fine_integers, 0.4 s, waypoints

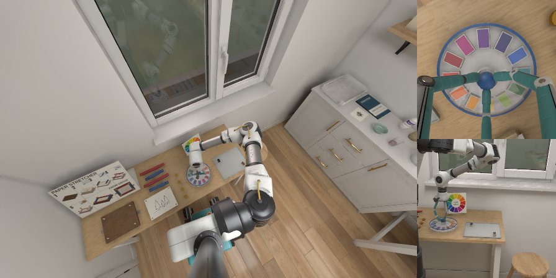R 381 -62 805, 0 0 -100, 71 70 0, 24, tips 0 -18 199, 16 9 199, -15 9 199. Base. Camera 38 -28 1995, 44 -15 -89, -33 -94 0
38070,-6225,80506,-12062,-28998,-52,2384,0,-1833,19852,1622,942,19851,-1549,893,19876,0,0,0

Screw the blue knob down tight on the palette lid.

38061,-6200,80135,-23560,-20747,-46,912,0,101,19208,-812,-524,18794,955,-506,18827,-4,-4,1
